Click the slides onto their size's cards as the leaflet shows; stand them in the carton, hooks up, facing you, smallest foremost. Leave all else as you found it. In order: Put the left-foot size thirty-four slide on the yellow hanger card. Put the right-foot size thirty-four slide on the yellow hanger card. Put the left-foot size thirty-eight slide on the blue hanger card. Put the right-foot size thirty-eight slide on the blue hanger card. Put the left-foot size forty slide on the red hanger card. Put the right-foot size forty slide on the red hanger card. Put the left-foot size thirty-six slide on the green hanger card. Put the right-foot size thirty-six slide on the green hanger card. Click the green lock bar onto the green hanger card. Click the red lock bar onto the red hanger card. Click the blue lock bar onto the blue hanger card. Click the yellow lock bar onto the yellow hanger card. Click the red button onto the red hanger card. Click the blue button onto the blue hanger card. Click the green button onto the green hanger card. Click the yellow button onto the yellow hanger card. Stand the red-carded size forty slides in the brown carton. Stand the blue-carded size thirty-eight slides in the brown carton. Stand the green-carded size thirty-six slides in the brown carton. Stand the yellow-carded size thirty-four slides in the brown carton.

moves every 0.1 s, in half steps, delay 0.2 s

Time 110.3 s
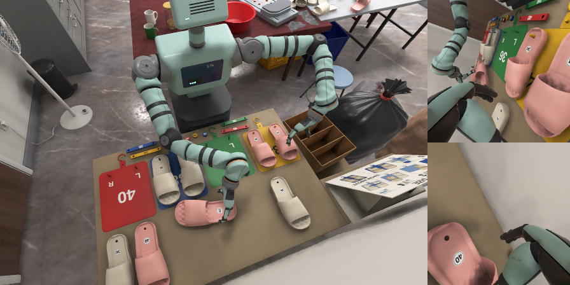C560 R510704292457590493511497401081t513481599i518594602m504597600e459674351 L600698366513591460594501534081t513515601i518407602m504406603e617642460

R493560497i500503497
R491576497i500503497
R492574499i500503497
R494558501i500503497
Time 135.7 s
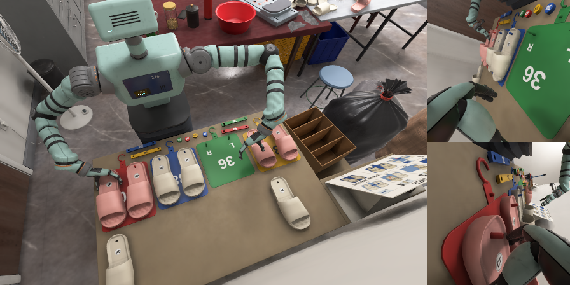C560 R383726319519584450594498533081t508490603i515591603m502588605e308683387 L545698348513591460594501534081t513515601i518407602m504406603e562642440

R500486500
R500482500
R500486502t500532502
hold
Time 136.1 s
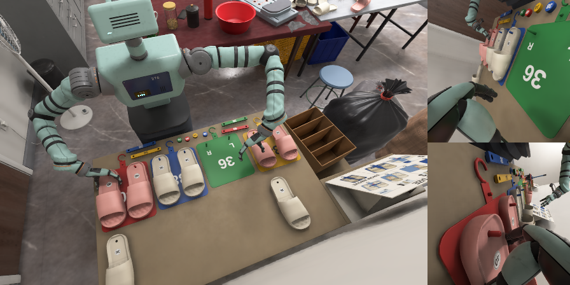C560 R383724319519585450594499533081t512491603i517591604m504588605e307682386 L545698347513591461594501534081t513515601i518407602m504406603e562642441

hold
hold
R498502502t499516503i500488504m500492501
R498508502t501500500i500499500m500499500
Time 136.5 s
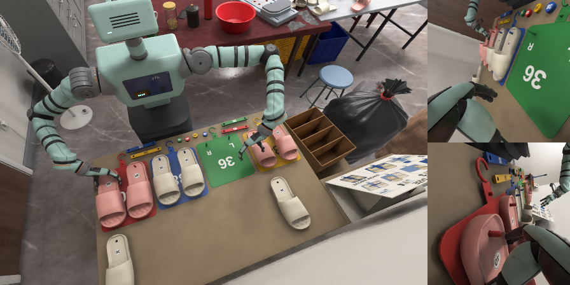C560 R383723319518585450594499533081t512490603i517591604m504588605e307681385 L545698347513591460594501534081t513515601i518407602m504406603e562642441

Rt500499500i500501500m500501500
Rt500499500i500500499m500502499
Ri500501499m500503499
Rt500501500i500503498m500504498
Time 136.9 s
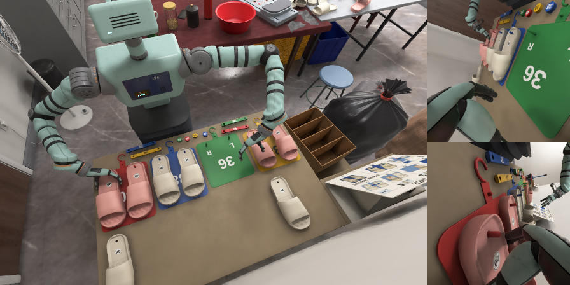C560 R383725319519585450594499533081t513486602i518593603m504589605e307682386 L545698347513591460594501534081t513515601i518407602m504406603e562642441

Rt500496497i500508494m500507496
Ri500509493m500505498
Ri500506495
Rt500499500i500500499
